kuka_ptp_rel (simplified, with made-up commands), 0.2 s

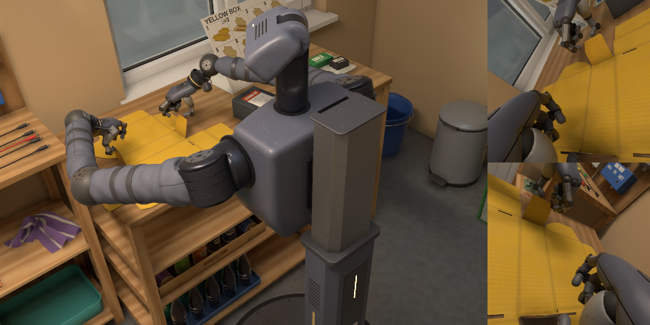R joints 70 21 -68 56 92 -52 -38, 694 -60 68, 9 13 -99, 49 85 16, 25, tips 17 20 105, 16 76 107, 6 44 75, -10 40 66, -22 39 60. L joints 69 33 -66 59 100 -54 -48, 689 170 70, 11 -12 -99, -49 85 -16, 27, tips 17 -19 106, 16 -77 108, 6 -44 74, -10 -40 66, -22 -39 60. Torso joints 600. Base. Camera -693 670 1064, 64 -46 -62, -62 -78 -6

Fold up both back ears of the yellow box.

R: PTP_REL {A1 -1.00, A2 -0.41, A3 -0.93, A4 1.65, A5 -0.27, A6 5.16, A7 2.91}
R: GRIP(29.8)
R: SET_thumb({thumb_x 0.0, thumb_y -1.1, thumb_z 0.4})
L: PTP_REL {A1 -1.77, A2 -0.56, A3 0.71, A4 1.83, A5 -0.58, A6 4.81, A7 4.26}
L: GRIP(30.0)
